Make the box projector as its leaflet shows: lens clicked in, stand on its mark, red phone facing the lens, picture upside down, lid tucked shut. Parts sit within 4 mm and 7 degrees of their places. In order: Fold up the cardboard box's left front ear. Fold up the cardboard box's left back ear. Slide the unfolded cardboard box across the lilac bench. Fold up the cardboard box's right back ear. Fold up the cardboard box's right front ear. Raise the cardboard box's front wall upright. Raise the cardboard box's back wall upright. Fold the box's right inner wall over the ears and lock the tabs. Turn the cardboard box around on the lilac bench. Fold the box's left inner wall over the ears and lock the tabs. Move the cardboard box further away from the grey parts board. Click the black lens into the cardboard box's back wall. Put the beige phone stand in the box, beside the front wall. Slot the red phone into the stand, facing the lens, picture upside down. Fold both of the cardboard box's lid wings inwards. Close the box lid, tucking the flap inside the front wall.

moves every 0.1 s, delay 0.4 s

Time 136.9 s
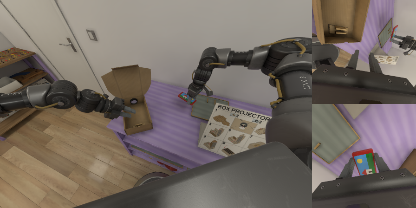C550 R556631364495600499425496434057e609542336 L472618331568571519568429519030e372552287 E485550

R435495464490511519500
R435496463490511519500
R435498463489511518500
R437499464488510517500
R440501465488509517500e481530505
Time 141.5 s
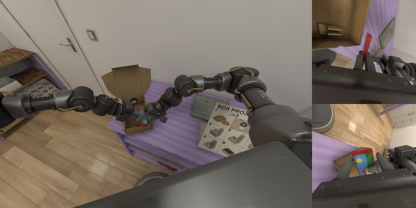C550 R485628325432571481432430480070e593569341 L482628334568570519567429521008e381559294 E485550

R529467518506493500500 L500499500499497501500
R527466526511489500500 L499501501496492503500
R521469533515484500500 L497502503492484505500
R517471538519481499500e503466500 L495504505488476507500
R515473539520479499500e498467501 L493505507484470509500
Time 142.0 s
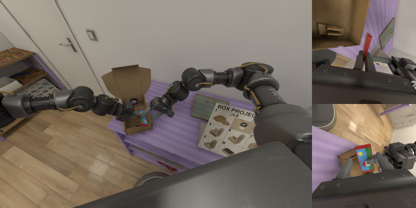C550 R495618330433572481433431475070e603561339 L482627334568571520567429522008e381559295 E485550

R515473540521478499500e497469501 L493507506482465510500
R515474540521479499500e495471500 L493509505481464511500
R515473541521479499500 L493509505481463511500
R512475540521479499500 L492509505481463512500
R509477540521479499500 L491510503481463512500e546488518
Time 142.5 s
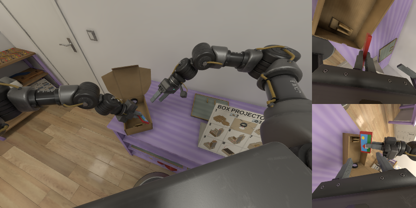C550 R504603349439578484448446434070e606546338 L479630337548584527556447563008e390553301 E485550

R502481541521478499500 L492511502481463511500e544491515
R495487542521479500500 L493512501482465511500
R487493543521479500500 L494517500484469509500e538504510
R483496545522479499500 L496524499488476507500e531508507
R480497543521479499500 L497528498493485504500e522512504
